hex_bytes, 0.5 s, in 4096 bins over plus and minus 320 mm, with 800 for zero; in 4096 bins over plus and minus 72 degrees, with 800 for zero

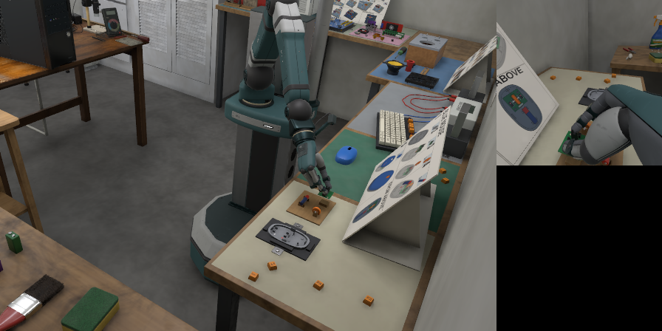R 269 657 945, 60 73 -33, -48 0 -88, 7, tips 15 31 125, 16 60 126, 7 44 66. Base. Camera 720, 5 54 84, 100 -8 0

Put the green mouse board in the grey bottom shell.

800800800800800800FFF8008008008008008008018077EC92A800800
